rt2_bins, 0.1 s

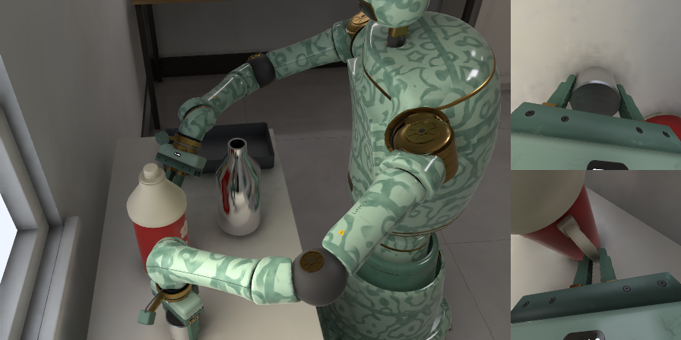R 620 58 838, 38 58 -72, 84 -54 0, 13. L 573 346 738, -1 1 -100, 69 -73 -2, 67. Base. Camera 441 942 1688, -3 -75 -66, -100 4 0

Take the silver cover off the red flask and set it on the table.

0 128 128 128 128 128 128 255 128 128 128 128 128 128 123 128 128 128
